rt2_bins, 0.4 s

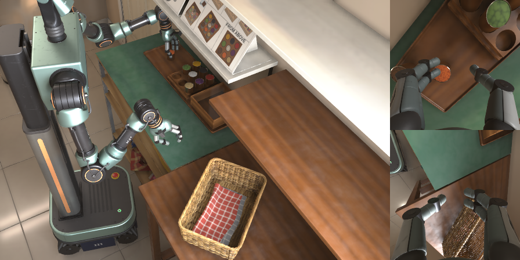R 428 -248 173, 43 7 -90, 90 0 43, 33, tips 0 -26 145, 12 25 147, -12 25 146. L 557 429 83, 19 -12 -97, -50 -87 1, 56, tips 0 37 145, 12 -36 147, -12 -36 146. Base. Camera 247 -1308 1484, 16 63 -76, 97 -22 3

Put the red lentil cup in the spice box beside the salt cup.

0 128 128 128 128 128 128 187 128 128 128 128 128 128 128 128 128 125 153 116 129 128 126 140 128 128 128 128 128 128 128 128 128 128 128 128
